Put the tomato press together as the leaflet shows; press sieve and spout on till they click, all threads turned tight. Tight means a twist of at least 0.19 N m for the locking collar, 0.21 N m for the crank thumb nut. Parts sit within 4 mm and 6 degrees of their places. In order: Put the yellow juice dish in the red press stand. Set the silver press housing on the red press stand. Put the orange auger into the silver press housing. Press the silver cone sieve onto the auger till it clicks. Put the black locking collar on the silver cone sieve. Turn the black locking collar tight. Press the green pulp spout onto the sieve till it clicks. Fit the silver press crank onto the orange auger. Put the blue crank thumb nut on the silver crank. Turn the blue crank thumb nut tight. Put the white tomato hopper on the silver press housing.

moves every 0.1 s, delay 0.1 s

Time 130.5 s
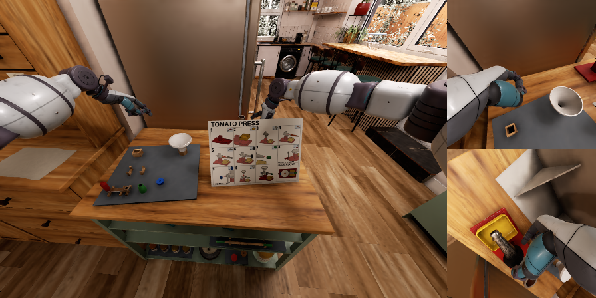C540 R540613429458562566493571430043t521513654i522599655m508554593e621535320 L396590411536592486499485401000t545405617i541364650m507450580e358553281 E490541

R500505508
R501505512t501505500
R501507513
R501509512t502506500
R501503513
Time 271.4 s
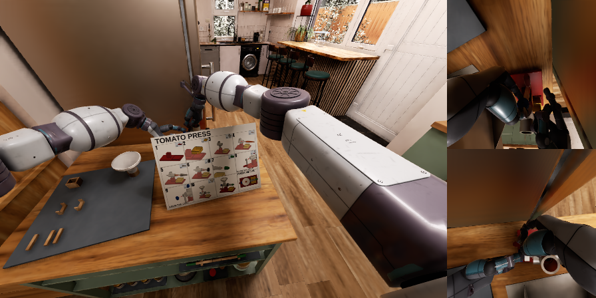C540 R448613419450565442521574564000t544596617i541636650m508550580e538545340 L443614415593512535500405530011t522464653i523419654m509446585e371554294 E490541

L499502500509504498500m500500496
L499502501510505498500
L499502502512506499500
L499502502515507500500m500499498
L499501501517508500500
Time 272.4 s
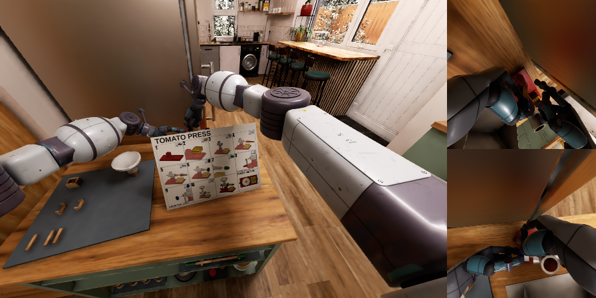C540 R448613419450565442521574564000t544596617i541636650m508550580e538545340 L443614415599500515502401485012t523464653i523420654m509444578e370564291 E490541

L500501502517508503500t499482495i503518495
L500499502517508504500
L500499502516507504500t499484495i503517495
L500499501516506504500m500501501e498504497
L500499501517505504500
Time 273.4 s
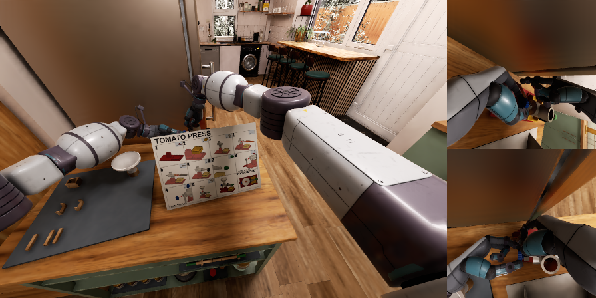C540 R448613419450565442521574564000t544596617i541636650m508550580e538545340 L443614416599515492504432427012t522464653i523419655m509444579e370572288 E490541

L500498501517503506500
L500498500517503507500
L500497499517503507500
L500497499515503506500
L500498500509502503500
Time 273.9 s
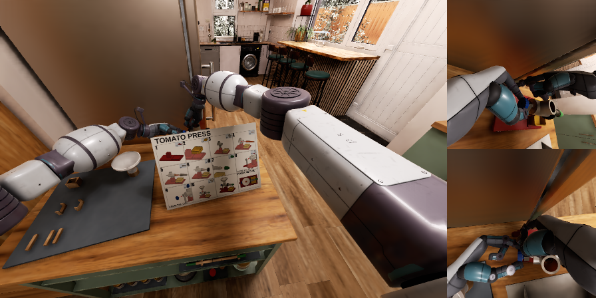C540 R448613419450565442521574564000t544596617i541636650m508550580e538545340 L443614416595530492506459409012t522464653i523419655m509444579e368574285 E490541

L500499500
L500500500501500500500t500480494i503521493
Lt501476492i504524491
Lt501473491i505528490
Lt502469489i506531488
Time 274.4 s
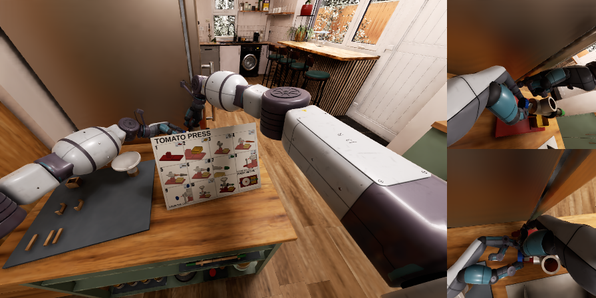C540 R448613419450565442521574564000t544596617i541636650m508550580e538545340 L443614416594533493505467406011t522464653i523420654m509444579e367576284 E490541

Lt503465487i506534486
Lt503464485i503536484
hold
Lt503467488i506533487
Lt502474491i502527490m500500499
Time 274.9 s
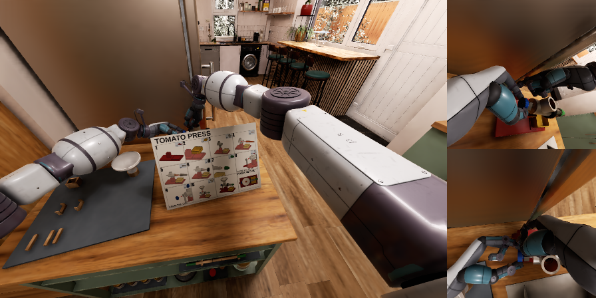C540 R448613419450565442521574564000t544596617i541636650m508550580e538545340 L443614416594533494505467406010t521463652i526420655m509444579e367576284 E490541

Lt503471489i502530488
Lt504469488i505532487
Lt503472490i505529489
L500499500503501501500t502479494i504522493m500499499
L500498500508501504500t502481494i502520493e497500497
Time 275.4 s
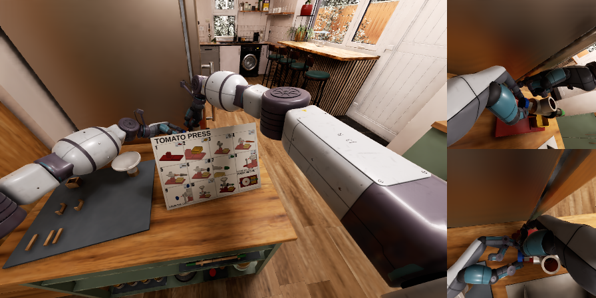C540 R448613419450565442521574564000t544596617i541636650m508550580e538545340 L443614416594533494505467406011t521463653i525420655m509444578e367576284 E490541

L500498499512501505500t502482495i503519494
L500498498513501505500t501484495i502516495m500500501
L500499499512501506500t501485496
L500498499512501506500
L500499499513501506500
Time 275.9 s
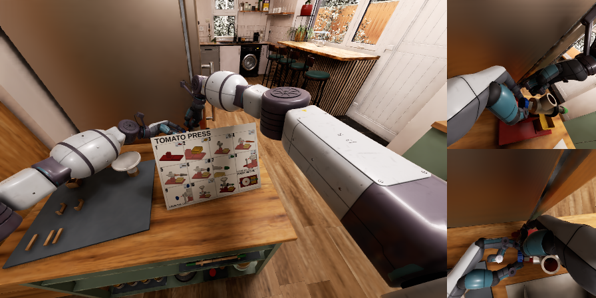C540 R448613419450565442521574564000t544596617i541636650m508550580e538545340 L443613416591542499506486401012t522463653i523419654m509444578e365578281 E490541

L500499499513501505500t501482495i503519494e496504492
L500499499509500504500t501484495i503517495
hold
Lt500484496
Lt501481494i503521493
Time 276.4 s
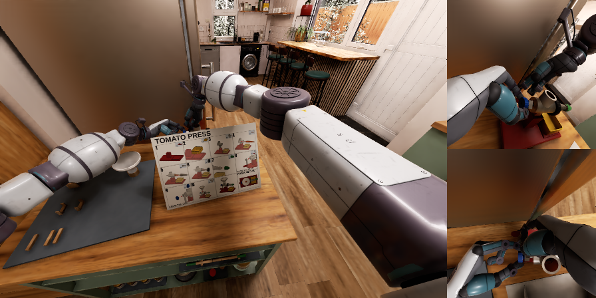C540 R448613419450565442521574564000t544596617i541636650m508550580e538545340 L443613416587549506505504400012t522464653i524419654m509444578e364579278 E490541

Lt501477493i503524492
Lt501473491i504528490
Lt501474492i504526491
Lt500481495i503519494m500500499
Lt500485496i502516496
Lm500501500
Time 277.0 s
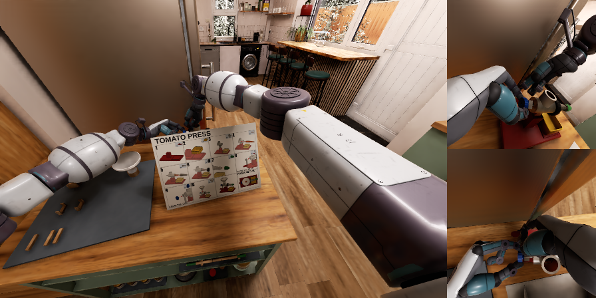C540 R448613419450565442521574564000t544596617i541636650m508550580e538545340 L443613416587549506505504400012t522463653i523420654m509444578e364579278 E490541

L499500500499500500500t500489497i502512497m500500501
L499500501493501497500t500497499i501504499
L499501501487501494500t500501500i500500499m500499500
L499501501484500493500
L499502501483499492500i500500499
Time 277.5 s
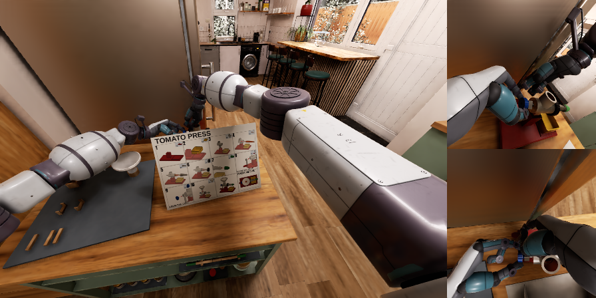C540 R448613419450565442521574564000t544596617i541636650m508550580e538545340 L443613416589545501504494400014t522465653i523418655m509444578e365578280 E490541

L500501501484499493500t500501500i500499500
L500502501484498493500t500503500i500497500
L500502500483498493500t500505500i500496500
L500503500483498494500t500503500i500497500
L500501500484497494500t500502500i500499500m500501506
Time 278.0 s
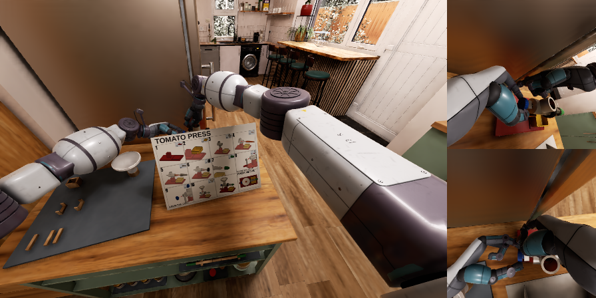C540 R448613419450565442521574564000t544596617i541636650m508550580e538545340 L443614416595531492504462407019t522468653i523415654m509443578e368576285 E490541

L500502500484496494500m500503509
L500502499484496494500m500501507e503491507
L500501500484496494500m500500507
L500501500483496495500m500500507
L501503498483496495500m500500503
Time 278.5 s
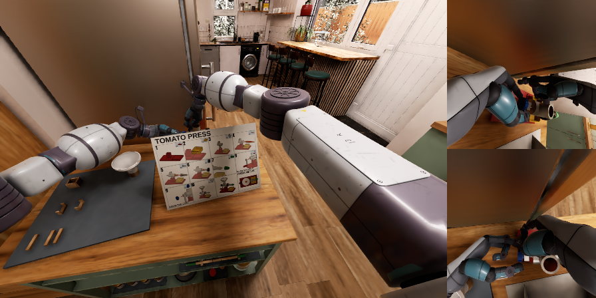C540 R448613419450565442521574564000t544596617i541636650m508550580e538546340 L443614417598516491504436423020t522470653i523414654m509445587e370572288 E490541

L500500499484496496500m500500502
L500501499484496496500m500500502
L501500499483495496500
L501501499483494496500e501491505
L500500499484493497500
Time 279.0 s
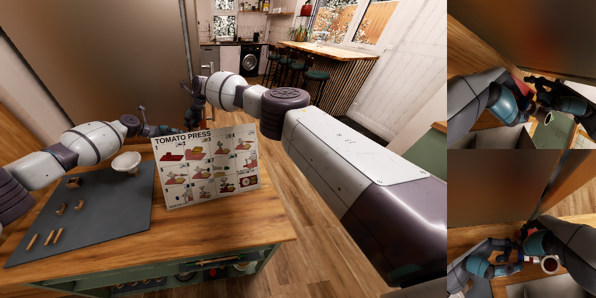C540 R448613419450565442521574564000t544596617i541636650m508550580e538546340 L443615416600506496503417445020t522470653i523414654m509446592e372570291 E490541

L499501498484493497500
L499500498484493497500
L500500498483492497500
L501499499483492498500
L501500498484492498500
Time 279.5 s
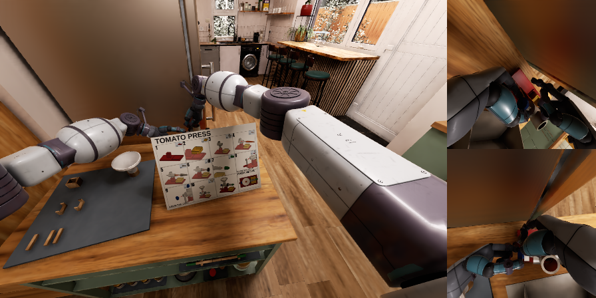C540 R448613419450565442521574564000t544596617i541636650m508550580e538545340 L443614416599499511502403477020t522470653i523414654m509446593e371565291 E490541

L501499498484492499500e499487503
L500499498483492499500
L500498499483492500500
L501500499485493501500
L501498500491496501500
